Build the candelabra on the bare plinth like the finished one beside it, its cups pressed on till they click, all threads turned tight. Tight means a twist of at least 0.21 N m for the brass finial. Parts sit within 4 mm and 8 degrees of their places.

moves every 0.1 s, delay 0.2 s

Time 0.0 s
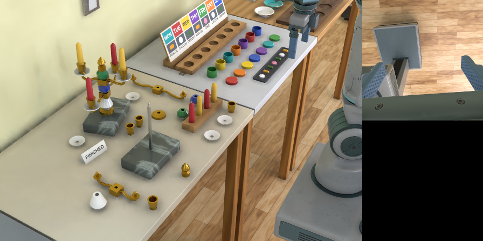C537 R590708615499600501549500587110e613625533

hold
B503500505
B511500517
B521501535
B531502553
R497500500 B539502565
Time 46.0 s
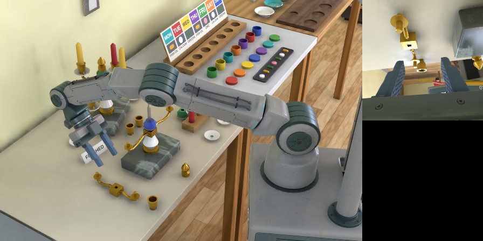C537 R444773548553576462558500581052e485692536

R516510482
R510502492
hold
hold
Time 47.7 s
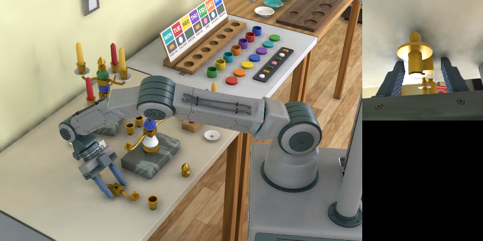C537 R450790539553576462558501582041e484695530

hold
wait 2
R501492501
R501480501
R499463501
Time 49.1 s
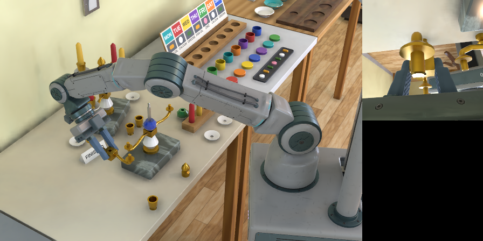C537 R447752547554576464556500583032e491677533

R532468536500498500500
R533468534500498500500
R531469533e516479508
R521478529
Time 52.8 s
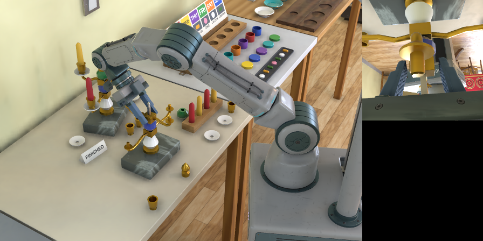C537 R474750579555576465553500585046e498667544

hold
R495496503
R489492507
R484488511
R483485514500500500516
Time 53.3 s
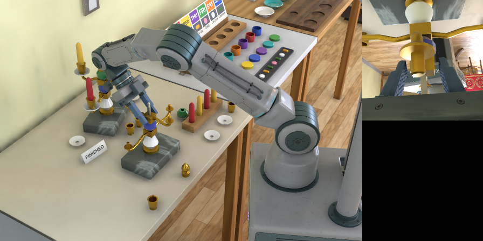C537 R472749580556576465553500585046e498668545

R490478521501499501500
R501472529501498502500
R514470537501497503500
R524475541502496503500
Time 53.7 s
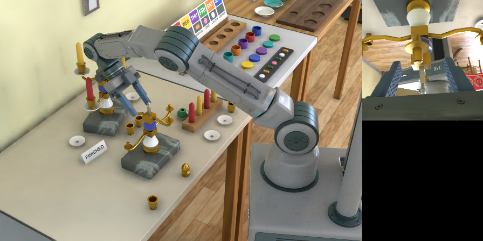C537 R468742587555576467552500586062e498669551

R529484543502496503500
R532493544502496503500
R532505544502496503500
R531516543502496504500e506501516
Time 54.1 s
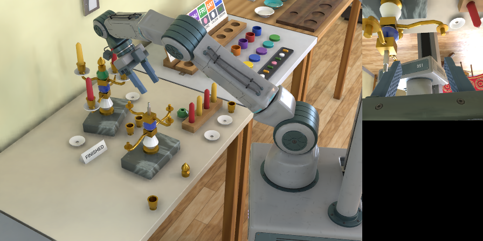C537 R479733606553580472546501589062e504665558

R528527539502496504500
R526534536502496503500
R523540531502496503500
R520545527502496504500
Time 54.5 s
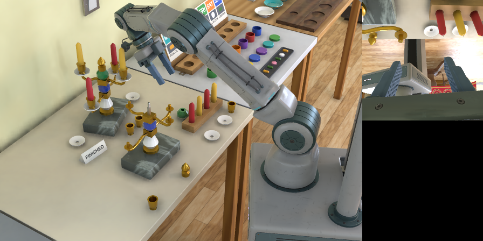C537 R491743623550583476542501591062e506666565

R516548523502495504500
R514550520502495504500
R512550516502496503500
R510548512502497503500
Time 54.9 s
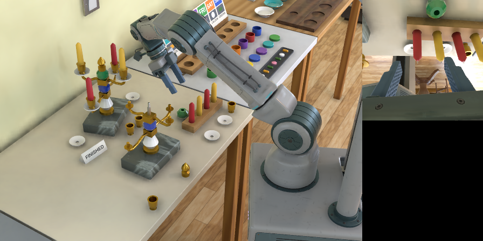C537 R498759632548586481537501593062e505673572

R507537509
R504524505501499502500e496513505
R502512502
hold
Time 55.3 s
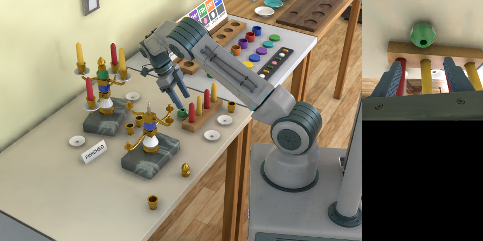C537 R502778637545588484533500594062e504680576

hold
hold
R499510501
R499521501
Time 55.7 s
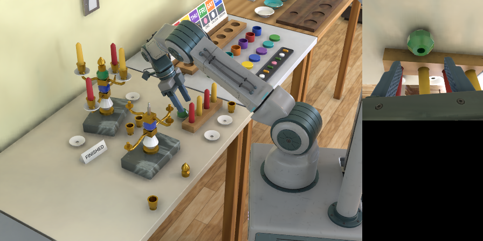C537 R502779637545588484533500594062e503680576

R500526501
R500522501
R500515500
R499509500
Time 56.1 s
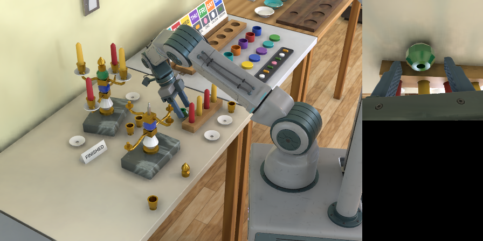C537 R502788637545588484533500594062e502686579

hold
hold
R500500500500500500475
hold
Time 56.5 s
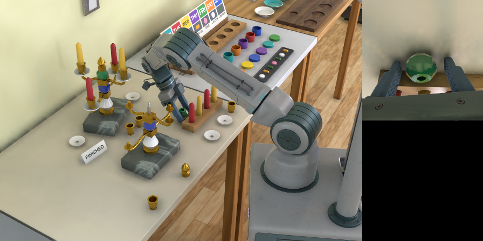C537 R501790637545588484533500594062e501687579

hold
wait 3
R500491500
R500480500
R500463499
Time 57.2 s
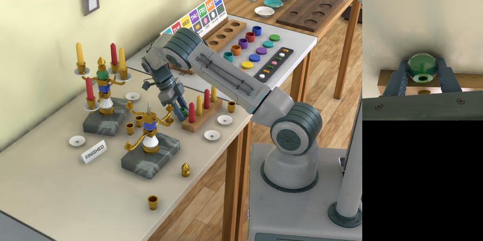C537 R501790637545588484533500594040e502687579

R499452497500499500500
R497446495500497500500
R496448491500493499500e506469479
R494453488500488499500e505470474
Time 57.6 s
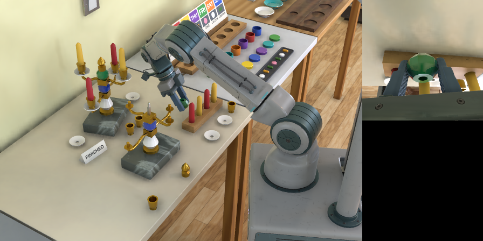C537 R501771636545588485531500595040e505675575

R492458485500483500500e506470471
R491463482500480500500
R490465480500480500500
R488468476500480499500
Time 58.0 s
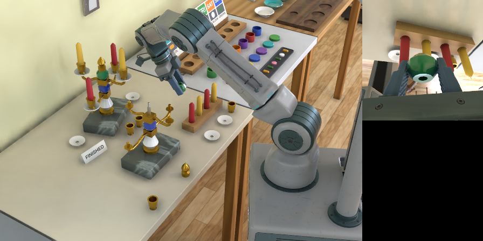C537 R498755631547588494514499599040e508663563

R487471474500480499500
R486474471500480500500
R486476470500480500500
R485479468500480500500
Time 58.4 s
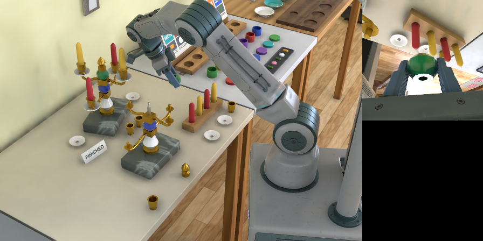C537 R493743621547588508485499599040e513652550

R484481467499480500500
R483484465499480499500
R484486465500480500500
R483489463500480500500
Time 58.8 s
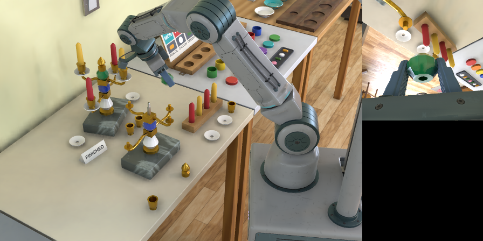C537 R487734608543588521457499590040e520644540

R483491463500480500500
R483494463500481500500
R484497464500483500500
R487500470500488500500
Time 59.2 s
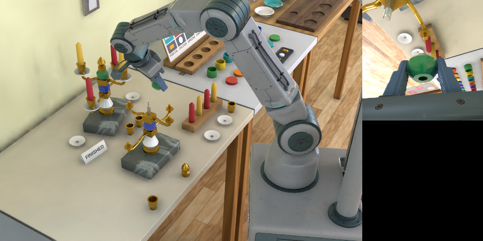C537 R479730591534588534431499572040e528638531

R491501478500493500500
R495502488
Re498501495
hold
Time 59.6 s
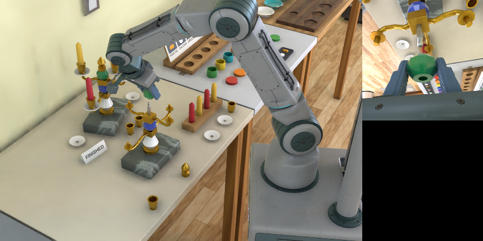C537 R475730582530588538423499563040e530637528

hold
R499503501499500500500
R498507501
R498510500
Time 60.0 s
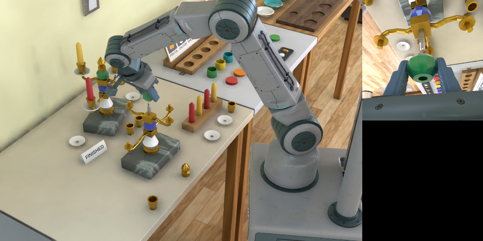C537 R475730581530588537423499563040e529637527

R499510500
R501512500500500501500
R501516500
R500520500
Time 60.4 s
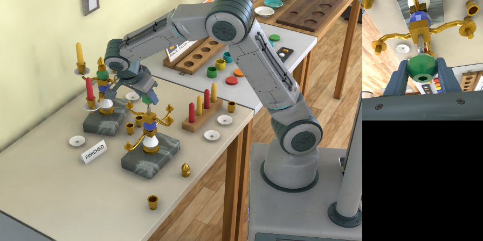C537 R475735581529588537423499563040e527639527

R499521500
R500518500
R500513500
R500506500
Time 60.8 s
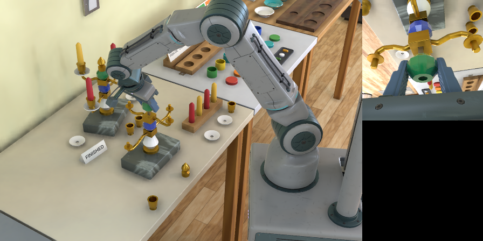C537 R475742581529588537423499563040e523641527

R500502500
hold
hold
R500500500500500500516
hold
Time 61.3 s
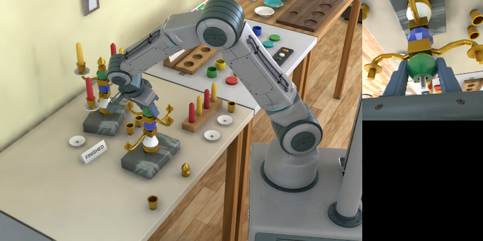C537 R475745581529588537423499563040e522642527

hold
hold
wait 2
R496496494
R491492488
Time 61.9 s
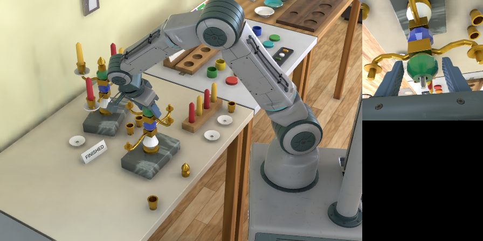C537 R475745581529588537423499563056e522642527

R487489482500499500500
R487491479499498500500
R492502476497493502500
R499515475494487504483
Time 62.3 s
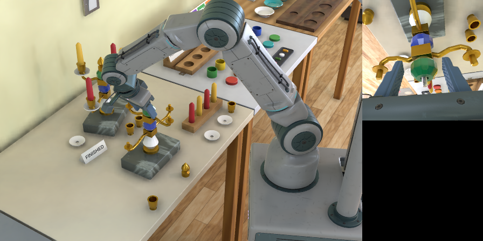C537 R470741575529589537422499562056e522642525

R508522476492483505500
R513523478492482505500
R518524481491482504500
R520523483491482503500
